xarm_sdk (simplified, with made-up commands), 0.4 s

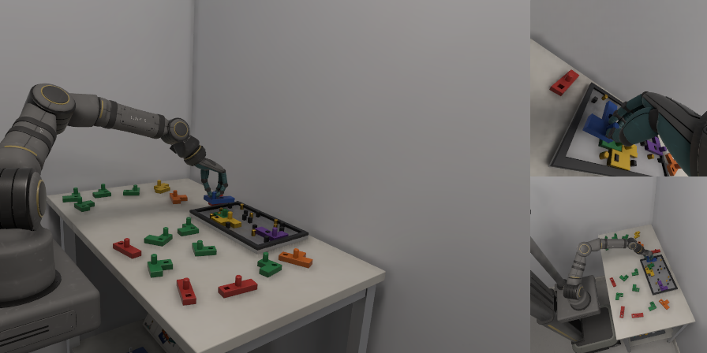R 604 181 80, 7 -2 -100, 94 -35 7, 6, tips 13 29 105, 20 48 105, 5 48 106. Base. Camera -62 -772 435, 65 72 -25, 75 -66 7
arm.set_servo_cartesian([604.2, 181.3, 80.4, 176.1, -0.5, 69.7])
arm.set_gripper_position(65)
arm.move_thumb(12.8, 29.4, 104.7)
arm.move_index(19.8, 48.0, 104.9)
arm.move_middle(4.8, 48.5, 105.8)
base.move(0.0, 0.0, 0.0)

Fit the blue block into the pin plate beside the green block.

arm.set_servo_cartesian([606.1, 180.2, 76.9, 175.9, -0.7, 69.9])
arm.set_gripper_position(0)
arm.move_thumb(11.8, 34.4, 102.7)
arm.move_index(19.5, 45.5, 104.4)
arm.move_middle(4.7, 44.7, 104.3)
